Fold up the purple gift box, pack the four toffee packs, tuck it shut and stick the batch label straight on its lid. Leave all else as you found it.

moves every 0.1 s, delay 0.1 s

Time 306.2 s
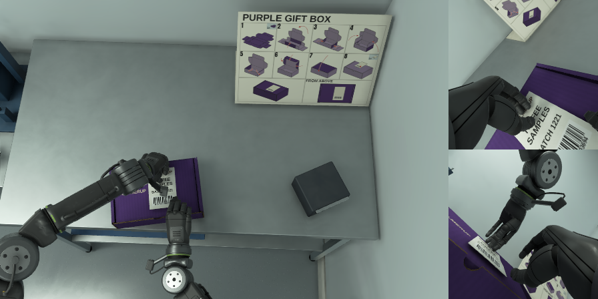C570 R474803321499564577492423563010t513523604i513556605m505536562r492534555l482533550e514780209 L460806341504599485469487406013t513473605i518448606m503448605r490447602l477446592e392750278

R524510516491493505500e496482507
R514512508e496497503
R506510503497499501500e496504503 Lm500487504
R502507500e498504501
hold
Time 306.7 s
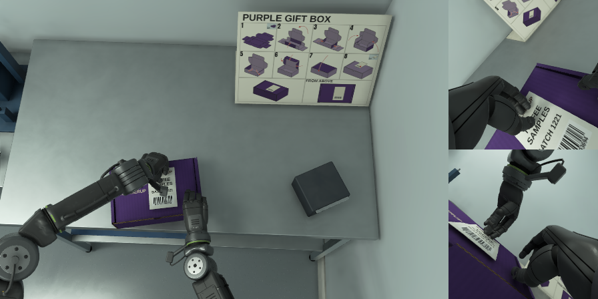C570 R479806325491569571491428569007t514526603i513556605m505536562r492534555l482533550e514777210 L460806340504599485469487406013t513473605i518448606m504448605r490447602l477446592e392750278

Rt499496501
Rt499494502
Rt498493502
Rt498492502 L500505498m499489504
Rt498491502 L502505488
Rt498490502 L503505477
Rt497489502 L504506467
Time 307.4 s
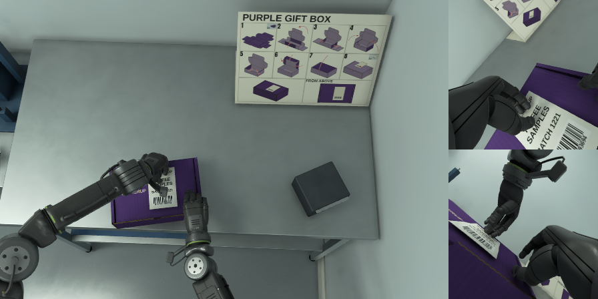C570 R480806325491570571491428569006t514527604i513556605m505536562r492534555l482533550e514776210 L460806339504599485469487406014t513473605i518448606m503444606r490447602l477446592e391749278

Rt497489502 L504508462m501495503
Rt497488502 L504509460m501498502
Rt497487502 L504509460m501501502
Rt497487502 L506510459m501504501
Rt497486502 L509511461m501508501
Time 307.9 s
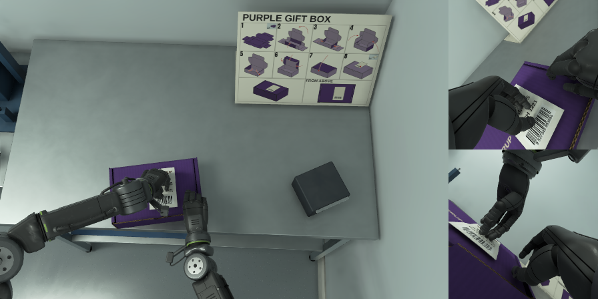C570 R479806325491570571491428569007t513526604i513556605m505536562r492534555l482533550e514776210 L461806326504599487469489406018t513473605i518448606m503437608r490447602l477446592e385743277

L515510474m501509500
Rt497485502 L520507491m500505500
Rt497484502 L517505509
R501504501 L510503522
Rt497483501 L502502531
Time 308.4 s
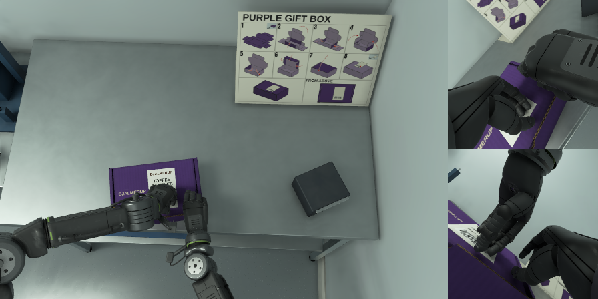C570 R479806325491570571491428569007t513526604i513556605m505536562r492534555l482533550e514776210 L467807321504599485469487406009t513473605i518450605m504453605r490448602l477446592e390744277

L497502536i500497500m500494502
Rt496482501 L495502538m500493503
Rt496482501 L495501538i500497501m500492503r499499500
Rt496481502 L493501538i500497501m500491503
L490502535
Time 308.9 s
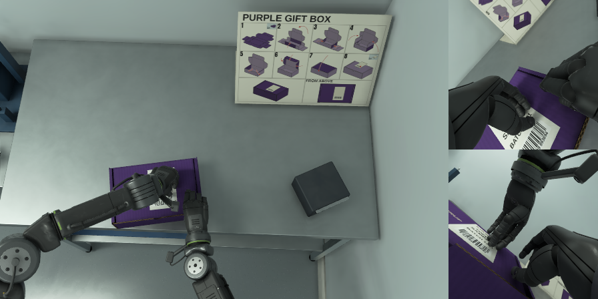C570 R480806325491570571492428569008t513525604i513556605m505536562r492534555l482533550e514776210 L466807334504599484469486406010t513473605i518449605m504452605r489448602l477446592e395751278

Rt495481502 L482502524m500491503
Rt495480501 L473503513m499491503
L467503501m499491503
Rt495479501 L467504493e462489504
L476504482m499492503
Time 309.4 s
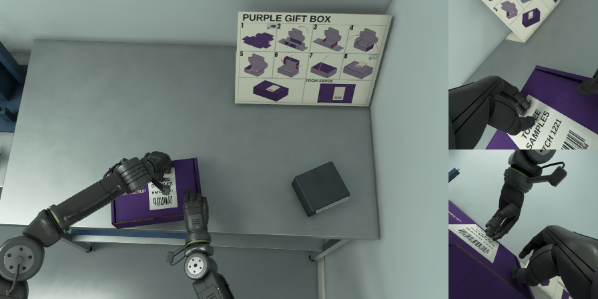C570 R480806325491570571492428569009t513525604i513556605m505536562r492534555l482533550e514776210 L459807341504599485468487406013t513473605i518447605m504448605r489447602l477446592e389751279

Rt495479501 L487505472i500501500
Rt495478501 L496506465
L501506461m500497502
L503507460i500501500m500499502
L504507460m500500502
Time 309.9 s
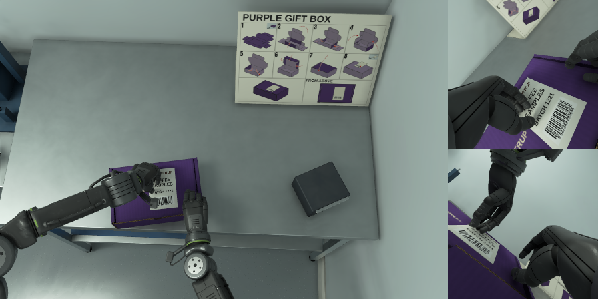C570 R479806325491570571491428569009t513524604i513556605m505536562r492534555l482533550e513776210 L455807331504599486469488406015t513473605i518448605m503444606r489447602l477446592e380746278

Rt495478501 L505507460m500501502e493490497
L505506462
L503506471m500500502
Lm500498502
hold
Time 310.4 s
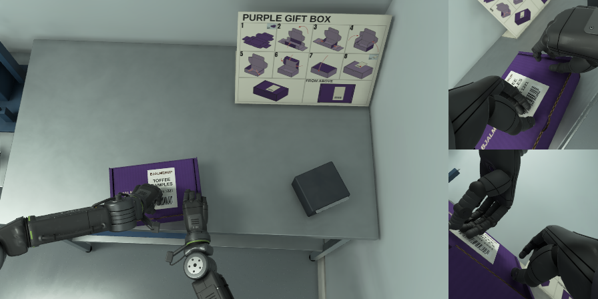C570 R479806325491570571491428569009t513524604i513556605m505536562r492534555l482533550e513776210 L456807317504599486469488406012t513473605i518449605m503449605r489447602l477446592e377742277

hold
hold
Lm501497502
R502503500t496474500i500504500 L500502498t500502500i500497500m501494502r501498500l500498500
R502491500t496466498i500509500 L500491498t500508500i500492500m501487502r501492500l500492500
R504478499t496464497i500509500e502468501 L499478498t500513500i500487500m501483501r501491500l499487500
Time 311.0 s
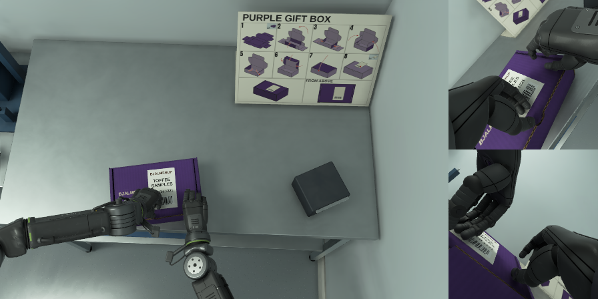C570 R479805325491570571492428569014t513521604i513560605m505536563r492534555l482533550e513775210 L456807316504599485469487406017t513475605i518446605m504447605r490445602l477444592e377742277

R512465493t496466496e507451497 L492464498i500489500m500483500r500490500l500489500e496493498
R521457486t498476496e512443490 L483455496t500507500m499492499r500493500e480483493
R531451480t500496499e517444482 L472450494m499500499e471481491
R537448477t502515503e520449476 L465448493m499503500e466481489
R541449475t503520503e519453472 L461449493e464485488
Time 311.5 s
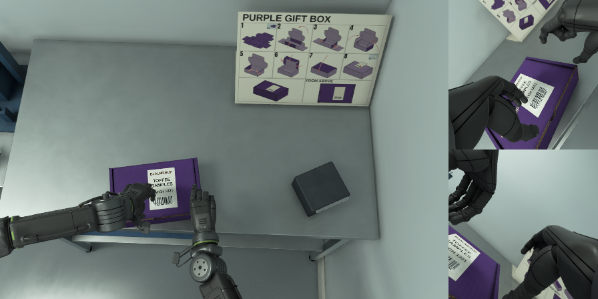C570 R488789321491569572491428569044t510495603i513566605m505536563r492534555l482533550e519755206 L449791315504599484469487406041t513487605i518435605m503433605r490434602l477433592e368736274

R540453477t503518501e516458472 L462452494e466488487
R530466482e510470479 L472465495
R518480489e505483488 L483480497
Re501494497
R503497498
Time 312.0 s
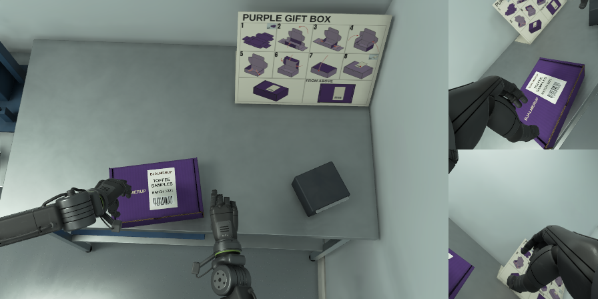C570 R498777315491570571491428569026t513513604i513566605m505536563r492534555l482533550e523744198 L439779314504599484469486406040t513487605i518435605m503434606r490434602l477433592e359732270

hold
hold
hold
L500499498
hold
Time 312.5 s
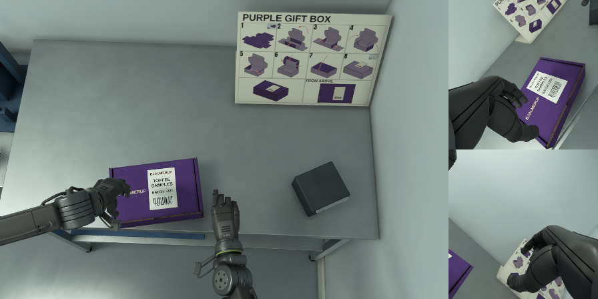C570 R498777315491570571491428569026t513513604i513566605m505536563r492534555l482533550e523743198 L439778314504599484469486406040t513487605i518435605m503434606r490434602l477433592e359732270

hold
hold
hold
hold
hold
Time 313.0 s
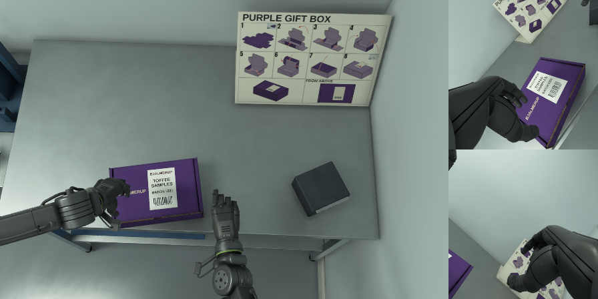C570 R499777315491570571491428569026t513513604i513566605m505536563r492534555l482533550e523743198 L439778314504599484469486406040t513487605i518435605m503434606r490434602l477433592e359732270

done
